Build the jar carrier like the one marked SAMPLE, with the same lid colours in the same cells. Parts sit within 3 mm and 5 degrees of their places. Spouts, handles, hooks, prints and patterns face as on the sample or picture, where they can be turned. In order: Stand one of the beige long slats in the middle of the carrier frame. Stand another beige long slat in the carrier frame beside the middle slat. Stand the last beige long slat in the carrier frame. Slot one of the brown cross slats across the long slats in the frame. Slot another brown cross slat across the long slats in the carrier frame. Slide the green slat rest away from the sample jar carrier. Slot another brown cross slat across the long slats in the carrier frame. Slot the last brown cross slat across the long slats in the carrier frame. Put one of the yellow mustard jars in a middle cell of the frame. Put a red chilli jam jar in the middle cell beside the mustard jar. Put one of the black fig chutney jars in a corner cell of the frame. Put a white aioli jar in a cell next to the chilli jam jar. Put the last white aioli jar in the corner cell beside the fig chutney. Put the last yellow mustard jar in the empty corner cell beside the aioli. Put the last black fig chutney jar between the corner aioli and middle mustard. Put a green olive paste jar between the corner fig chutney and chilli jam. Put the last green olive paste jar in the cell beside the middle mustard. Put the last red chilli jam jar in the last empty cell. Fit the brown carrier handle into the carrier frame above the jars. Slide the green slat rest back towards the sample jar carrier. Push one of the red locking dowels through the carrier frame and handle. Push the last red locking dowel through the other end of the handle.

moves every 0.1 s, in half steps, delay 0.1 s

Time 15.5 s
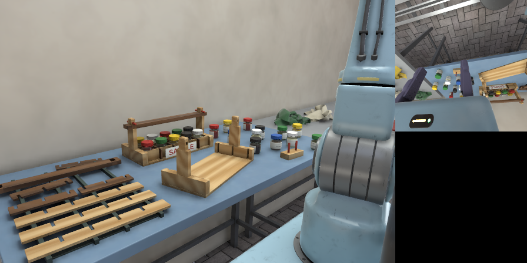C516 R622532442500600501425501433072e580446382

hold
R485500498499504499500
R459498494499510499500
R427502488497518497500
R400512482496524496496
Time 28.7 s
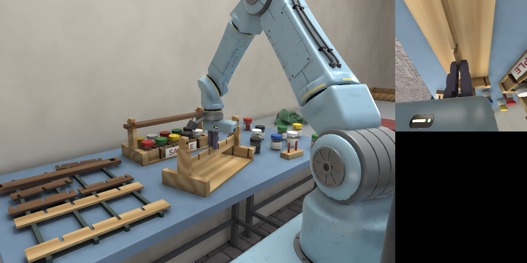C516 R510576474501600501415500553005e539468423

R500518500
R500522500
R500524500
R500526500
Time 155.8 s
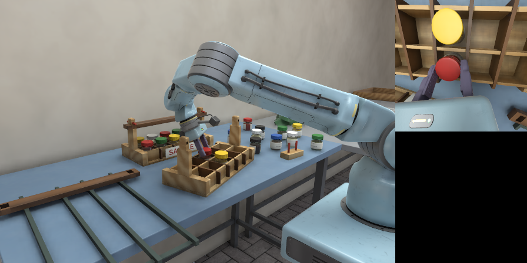C516 R503581472540591487469500405044e508509406

R500500500
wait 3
R500500500500500500510
R500500500500500500506
hold
hold
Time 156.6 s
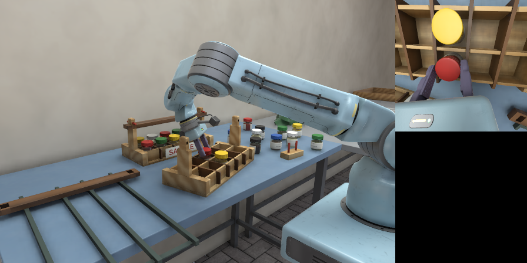C516 R503581472540591487469500405050e508509406

hold
R499500499
R499492496
R499474496
R500454500
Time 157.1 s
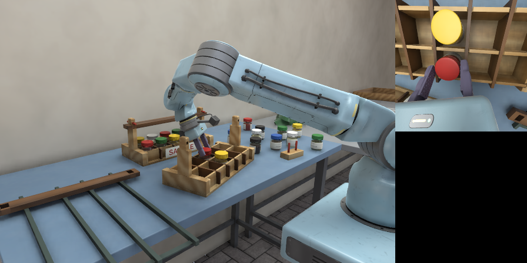C516 R503580471540591487469500405050e508508405

R501438501
R511430515500498503500
R531430540500494508500
R551436565498490510500
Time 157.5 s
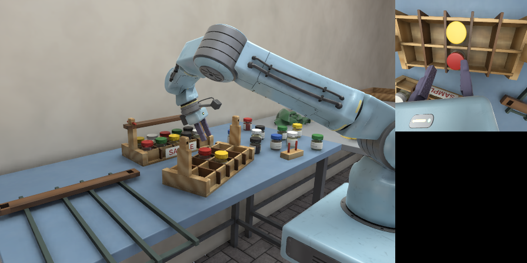C516 R506564475537592488471499404050e512498407

R564446583498488513500
R570456593499486514500
R573466596499486514500
R574470597499484514500
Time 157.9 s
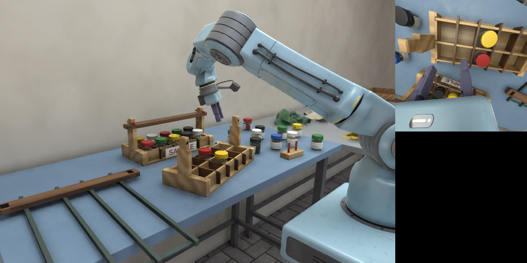C516 R519555492530595490480496402050e518493417

R574476597499484514500
R574482597501486513500
R576488599502484514500
R576492599502484514500
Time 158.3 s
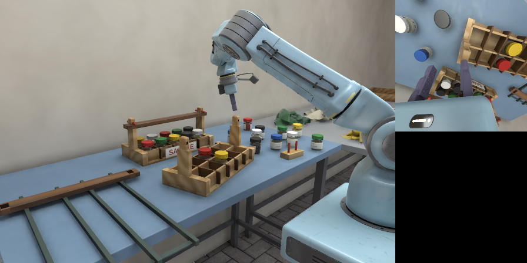C516 R537550516520598493494494400050e529490439

R576496599502484514500
R574504597502484514500
R576512599503486516500
R574522597502486514500
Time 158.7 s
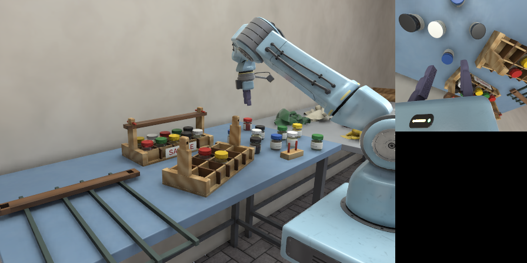C516 R554550538510599497506496400050e544493459

R572536594502486514500
R565552584504486513500
R550568568504488510500
R533574546503492506500
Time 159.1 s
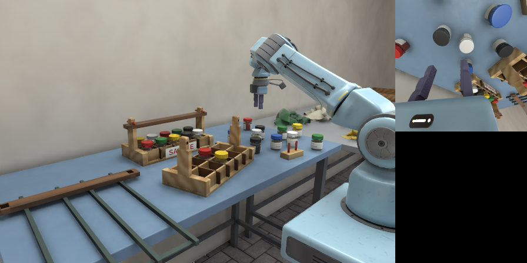C516 R567558555502600499516499401050e557501473

R517564525501496504500
R505544509
R500522503
hold
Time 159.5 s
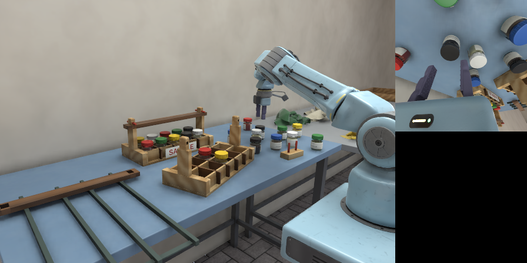C516 R570571560499600499519500402050e562510480

hold
R500522500
R500546500
R500552500501500501500
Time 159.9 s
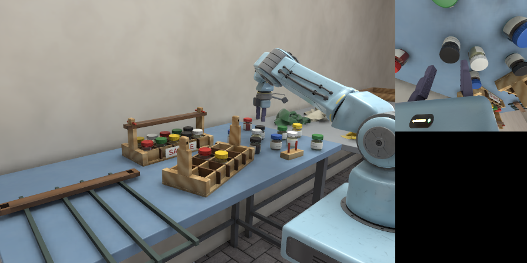C516 R570574560499600499519500402050e562511480

R500542500
R500532503
R497522506
R500510503
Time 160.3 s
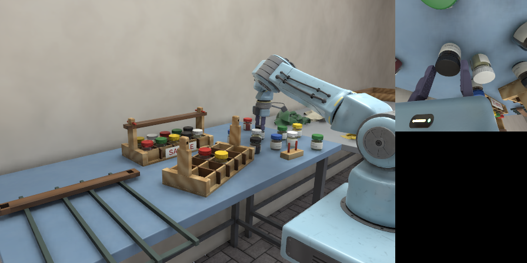C516 R570583561498600500519500402050e560517482

hold
hold
R500500500500500500460
R500500500500500500460
R500500500500500500460
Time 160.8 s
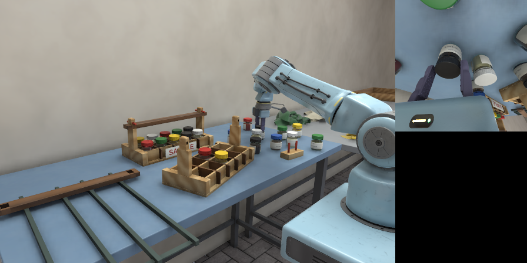C516 R570583561498600500519500402049e560517482

R500500500500500500490
R500496500500500500490
R500476500500500500490
R499452499
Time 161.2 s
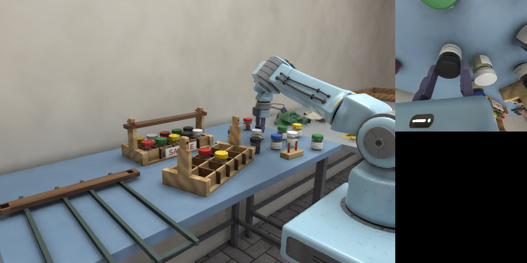C516 R570583561498600500519500402044e561516482

R493428490
R481412476
R464408457e464436454
R449416438
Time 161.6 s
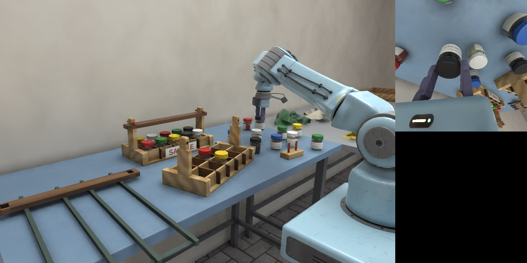C516 R569569558498600500519501402044e560508478

R440424428
R439428420
R438436419
R433440417
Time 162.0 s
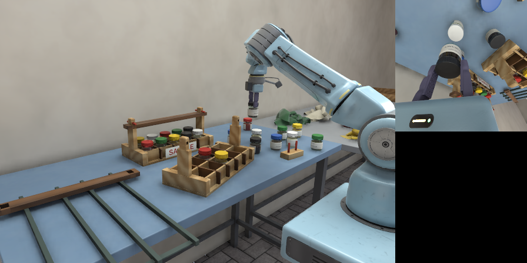C516 R555550541498600500519501402044e546489458

R431442412500498497500
R432448413
R429454413
R428460409
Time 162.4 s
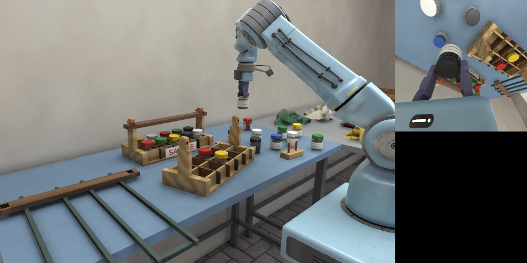C516 R540538522499600500519501402044e539478438

R429470410
R432482413
R445504431
R463530453e475508458
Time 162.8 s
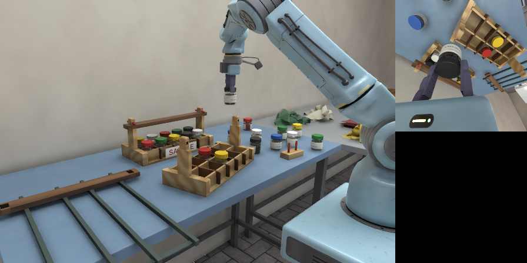C516 R526533503499600500520501402044e535473421

R480558478
R493576493
R500584500
R501586499
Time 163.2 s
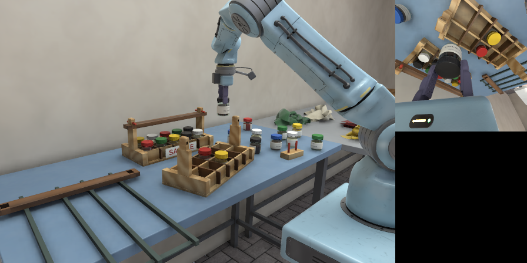C516 R522544498499600500520500402044e530477419

R501586499
R501580501
R501564501
R500544500
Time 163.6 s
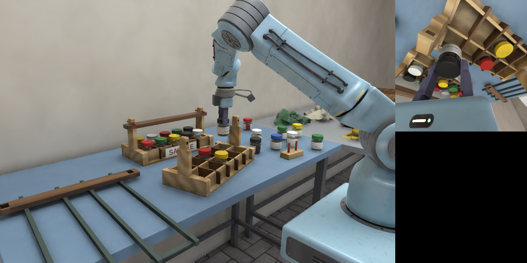C516 R522565498499600500519500402044e523487422

R501522499
hold
hold
hold
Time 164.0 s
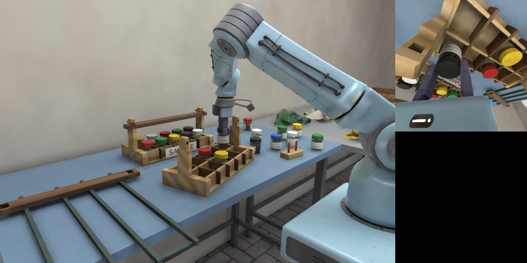C516 R522570498499600500519500402044e523488423

hold
R497514500
R496530498500500503500
R499538499
R501538499
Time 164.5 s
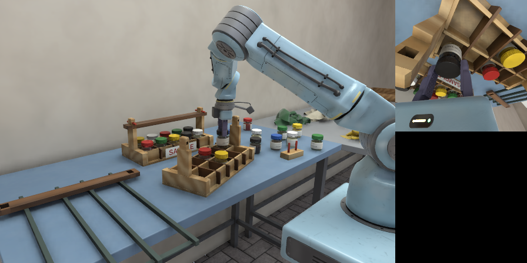C516 R522574498498600500519500402044e521491424

R500532500e487524506
R499524501
R499516499
R500512500
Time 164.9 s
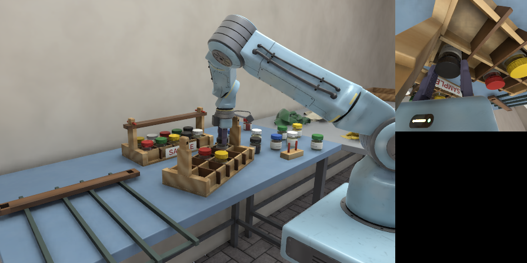C516 R522580498498600500519500402044e519495425

R500506500
hold
hold
R500500500500500500510
R500500500500500500506
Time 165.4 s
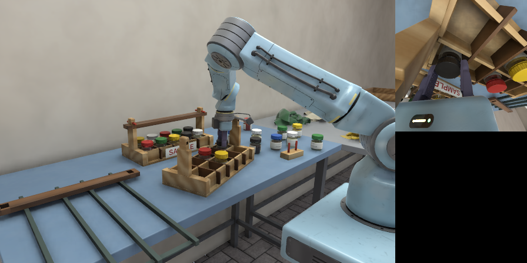C516 R522582498498600500519500402044e519495425

hold
hold
R501500499
R502500496
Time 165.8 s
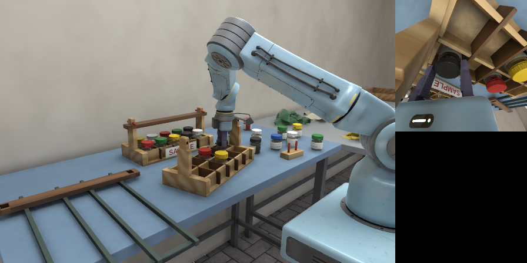C516 R522582498498600500519500402050e519495425

R499490496
R499472499
R500450500
R500434500
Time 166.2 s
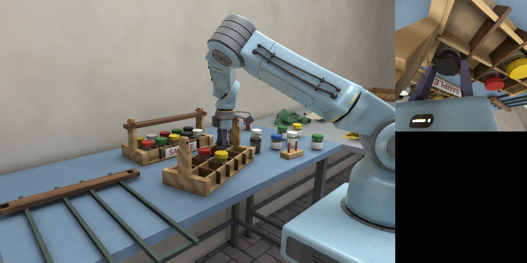C516 R522579497498600500519500402050e520493424

R500416500
R500396500
R501394501
R504410507500502500500
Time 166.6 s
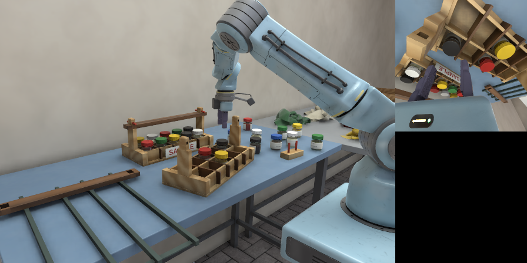C516 R522557497498600500519501402050e527480420

R517438525499510499500
R541464552499524499500
R560496572499534501500
R568518584500538500500
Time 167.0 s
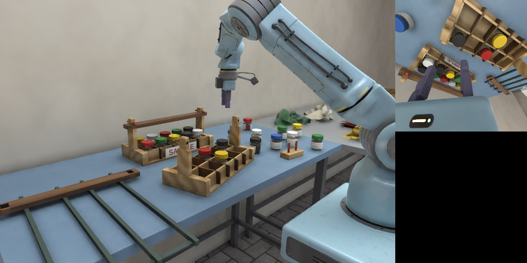C516 R528546505498600500507500400050e532479428

R571534587500540500500
R572544589500540500500
R569550586500540500500e520554590
R568554584500538500500e525560588
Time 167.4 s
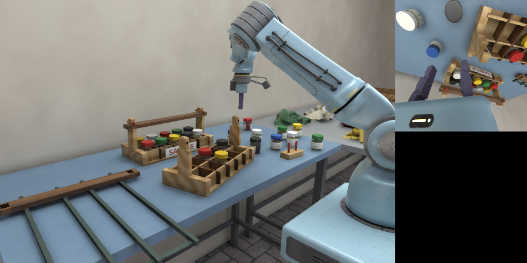C516 R543553524498600500477500403050e536489448

R561558577500534500500
R556558568501532499500
R541550552501524499500
R525542531500514500500
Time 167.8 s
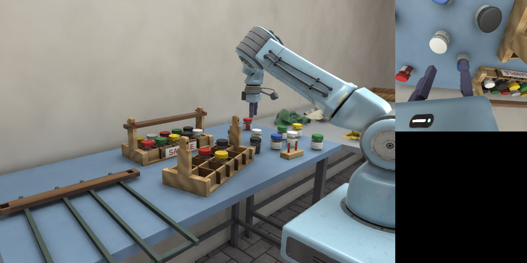C516 R555564539499600500455500411050e542498461

R513528515500508500500
R505512506
hold
hold
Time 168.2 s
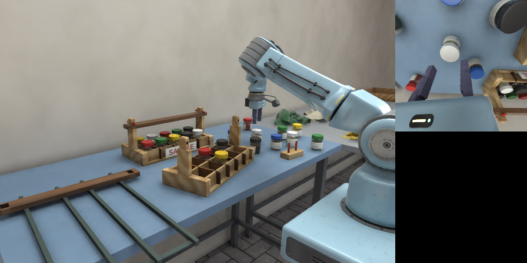C516 R559571544499600500449499414050e544503466

hold
R500522500501500501500
R500544500
R500550500
